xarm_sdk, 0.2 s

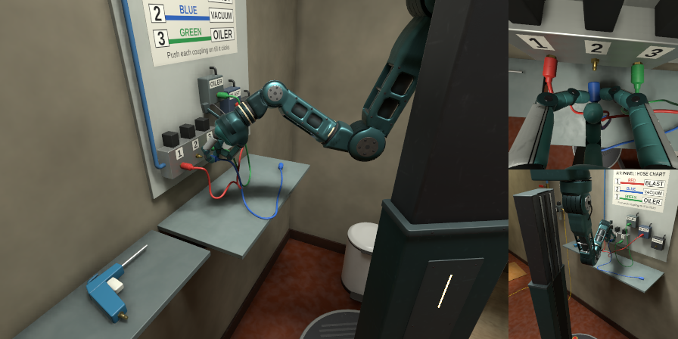R 158 497 165, 26 46 -85, 60 -76 -23, 20, tips 0 -14 146, 16 9 152, 18 -11 99. Base. Camera -584 418 502, 89 -3 -45, -5 -100 -2
arm.set_servo_cartesian([158.3, 496.9, 164.8, -164.8, -28.2, 30.9])
arm.set_gripper_position(113)
arm.move_thumb(0.0, -14.3, 146.3)
arm.move_index(16.3, 9.4, 151.5)
arm.move_middle(18.4, -10.6, 99.2)
base.move(0.0, 0.0, 0.0)

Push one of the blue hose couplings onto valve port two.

arm.set_servo_cartesian([159.5, 499.4, 165.0, -164.7, -28.3, 30.9])
arm.set_gripper_position(27)
arm.move_thumb(0.0, -1.0, 138.3)
arm.move_index(-3.4, -2.2, 139.6)
arm.move_middle(18.5, -10.3, 99.2)
base.move(-0.2, 0.0, 0.0)
